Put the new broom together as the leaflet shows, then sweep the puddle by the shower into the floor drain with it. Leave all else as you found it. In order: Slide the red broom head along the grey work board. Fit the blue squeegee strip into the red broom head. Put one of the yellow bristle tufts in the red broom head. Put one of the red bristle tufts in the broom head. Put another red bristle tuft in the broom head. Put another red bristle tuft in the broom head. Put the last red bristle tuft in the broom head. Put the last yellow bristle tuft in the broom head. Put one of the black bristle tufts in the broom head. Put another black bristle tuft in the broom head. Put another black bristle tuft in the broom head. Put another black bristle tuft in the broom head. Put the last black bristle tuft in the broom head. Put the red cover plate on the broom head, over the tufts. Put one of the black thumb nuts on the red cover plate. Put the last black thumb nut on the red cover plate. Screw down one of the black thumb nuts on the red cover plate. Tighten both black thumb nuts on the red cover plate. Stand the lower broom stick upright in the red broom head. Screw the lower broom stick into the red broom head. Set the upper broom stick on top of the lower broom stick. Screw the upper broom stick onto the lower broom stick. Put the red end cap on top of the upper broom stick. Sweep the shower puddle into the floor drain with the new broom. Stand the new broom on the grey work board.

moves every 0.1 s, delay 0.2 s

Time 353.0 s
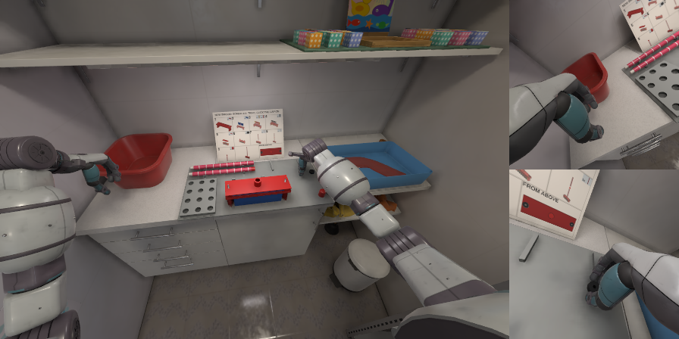C542 R567666429500600500524500597027t522533653i530580654m506580654e609628299 L367617358500600500513500401043t521474653i530411655m506410654e383640252 E492542

Rt500499500i500501500m500495500
Rt501506498i500497499m500499499
Rt501513496i500493498m500498498
Rt501514497
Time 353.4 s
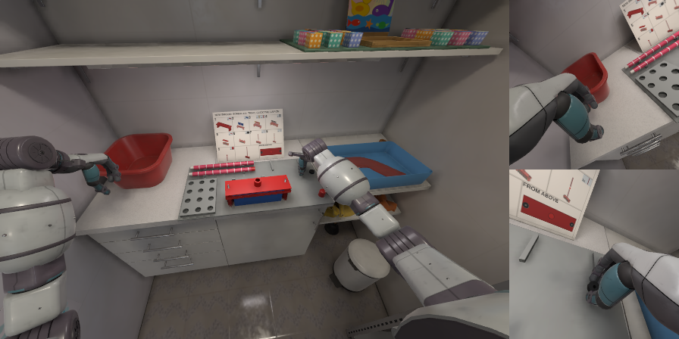C542 R567665429500600500524500597023t521534653i530578654m506576655e609628299 L367617358500600500513500401043t521474653i530411655m506410654e383640252 E492542

Rt500511497
Rt501510498m501496499
Rt501510498i499493498
Rt501511498
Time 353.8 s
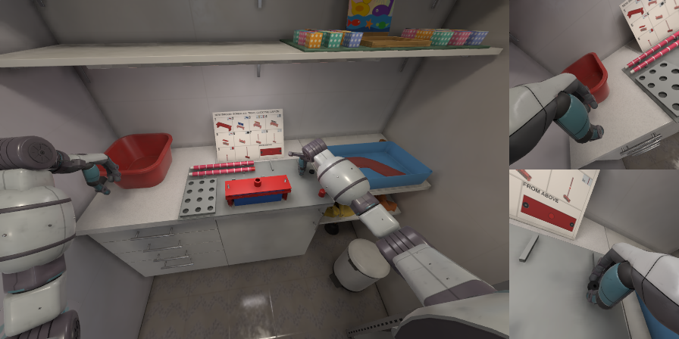C542 R567666429500600500524500597020t521537653i530578654m505578654e609628299 L367617358500600500513500401043t521474653i530411655m506410654e383640252 E492542

R500495500t501512497i500492498m500495498
R500487500
R498475499500501500500t501513497
R494465497i499492497m500494498
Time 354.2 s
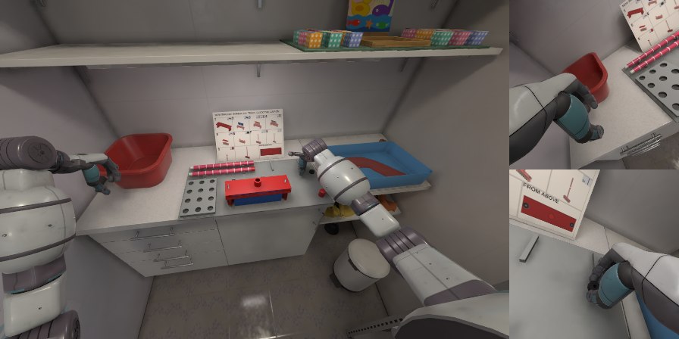C542 R567664429500600500524500597020t521537653i530577654m506578654e609627299 L367617357500600500513500401043t521474653i530411655m506410654e383640252 E492542

R490456495i499491497
R488449494t502514496
R483449492499499500500t502517495i500490497e500486514
R475453488499498500500
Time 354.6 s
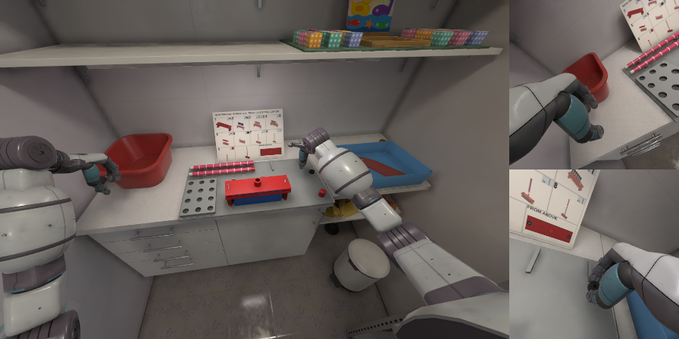C542 R564649427500600501525499597020t521537653i530577654m505577654e609625301 L367617358500600500513500401043t521474653i530411655m506410654e383640252 E492542

R466466483499496500500
R457481478499495500500
R451493475499494500500
R448497475500494500500
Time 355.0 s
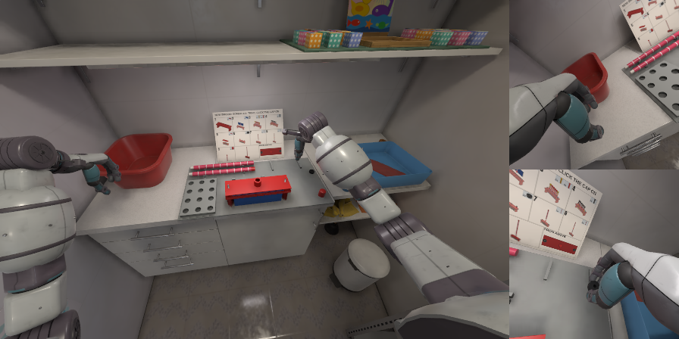C542 R551632421500600500520500598019t521537653i530577654m505577654e607622307 L367617358500600500513500401043t521474653i530411655m506410654e383640252 E492542

R449499475500494500500e484508503
R449501474499493500500
R450501474499493500500
R450500474500494500500
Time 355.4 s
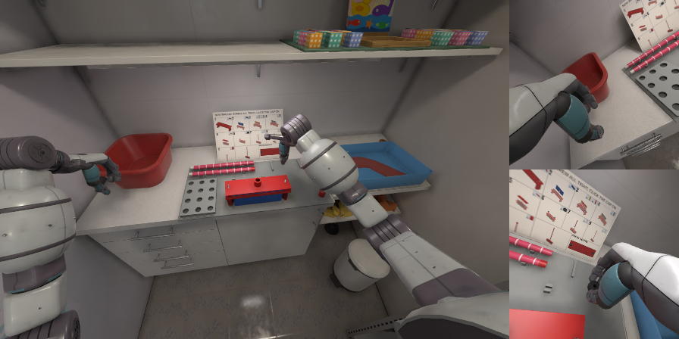C542 R533632411500600501513499599019t521537653i530577654m505577654e602624307 L367617357500600500513500401043t521474653i530411655m506410654e383640252 E492542

R450500475500494500500
R449500474499493500500
R449500475499493500500
R450500475500494500500e474505505
